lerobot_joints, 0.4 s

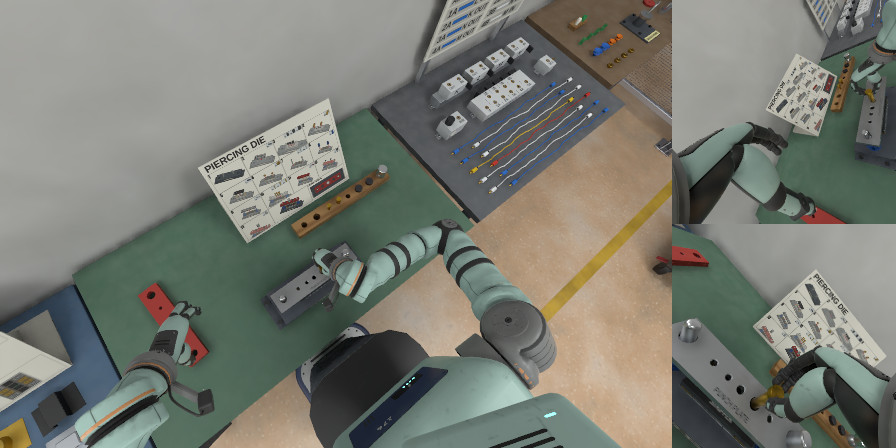R joints 44 35 -55 129 67 -130 122, 382 -78 1010, 1 0 -100, 100 1 1, 15, tips 13 25 105, 20 52 106, 5 53 105. L joints 85 95 -61 133 114 -71 53, 381 223 1230, 0 0 -100, -87 50 0, 67, tips 13 0 104, 20 -79 105, 5 -79 105. Torso joints 358. Base. Camera 244 64 1844, 24 -27 -93, -60 -80 8
{"right_j1.pos": 43.8, "right_j2.pos": 35.1, "right_j3.pos": -55.4, "right_j4.pos": 128.9, "right_j5.pos": 67.3, "right_j6.pos": -129.7, "right_j7.pos": 121.8, "right_grip.pos": 18, "right_thumb_x.pos": 12.7, "right_thumb_y.pos": 25.4, "right_thumb_z.pos": 104.5, "right_index_x.pos": 20.0, "right_index_y.pos": 52.4, "right_index_z.pos": 105.7, "right_middle_x.pos": 5.4, "right_middle_y.pos": 52.9, "right_middle_z.pos": 105.3, "left_j1.pos": 84.5, "left_j2.pos": 95.3, "left_j3.pos": -61.0, "left_j4.pos": 132.8, "left_j5.pos": 113.8, "left_j6.pos": -71.3, "left_j7.pos": 53.0, "left_grip.pos": 83, "left_thumb_x.pos": 12.6, "left_thumb_y.pos": 0.4, "left_thumb_z.pos": 104.1, "left_index_x.pos": 20.2, "left_index_y.pos": -78.9, "left_index_z.pos": 105.5, "left_middle_x.pos": 5.0, "left_middle_y.pos": -78.7, "left_middle_z.pos": 105.4, "t1.pos": 358.4, "forward.pos": 0.0, "left.pos": 0.0, "turn_left.pos": 0.0}

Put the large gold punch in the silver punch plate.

{"right_j1.pos": 41.1, "right_j2.pos": 35.4, "right_j3.pos": -58.3, "right_j4.pos": 126.7, "right_j5.pos": 59.3, "right_j6.pos": -122.7, "right_j7.pos": 118.0, "right_grip.pos": 0, "right_thumb_x.pos": 12.9, "right_thumb_y.pos": 33.3, "right_thumb_z.pos": 103.1, "right_index_x.pos": 19.1, "right_index_y.pos": 47.7, "right_index_z.pos": 104.5, "right_middle_x.pos": 5.3, "right_middle_y.pos": 49.2, "right_middle_z.pos": 104.0, "left_j1.pos": 84.5, "left_j2.pos": 95.3, "left_j3.pos": -61.0, "left_j4.pos": 132.8, "left_j5.pos": 113.8, "left_j6.pos": -71.3, "left_j7.pos": 53.0, "left_grip.pos": 83, "left_thumb_x.pos": 12.7, "left_thumb_y.pos": 1.2, "left_thumb_z.pos": 104.3, "left_index_x.pos": 19.8, "left_index_y.pos": -79.5, "left_index_z.pos": 105.5, "left_middle_x.pos": 4.9, "left_middle_y.pos": -79.2, "left_middle_z.pos": 105.4, "t1.pos": 358.4, "forward.pos": 0.0, "left.pos": -0.1, "turn_left.pos": 0.0}
